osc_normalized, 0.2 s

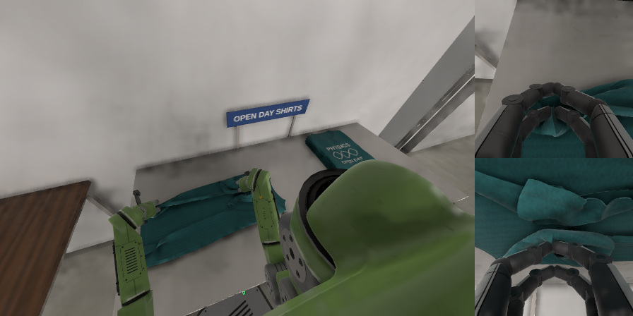R 467 -341 857, 51 -14 -85, 26 97 0, 0, tips 18 -8 143, 18 6 143, -18 5 142, -18 -4 142. L 621 87 846, 61 -17 -77, -26 -97 0, 0, tips 18 4 147, 18 -5 148, -18 -8 145, -18 8 145. Base. Head -34 46. Camera 99 -46 1542, 57 -39 -72, -57 -82 0

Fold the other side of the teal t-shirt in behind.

[-0.007, 0.000, -0.062, 0.000, 0.000, 0.000, 1.00, 0.000, 0.000, 0.000, 0.000, 0.000, 0.000, 0.000, 0.000, 0.000, 0.000, 0.000, 0.000, -0.007, -0.002, -0.032, -0.001, -0.013, 0.000, 1.00, 0.000, 0.000, 0.000, 0.000, 0.000, 0.000, 0.000, 0.000, 0.000, 0.000, 0.000, 0.000, 0.000, 0.000, 0.000, 0.000, 0.000]
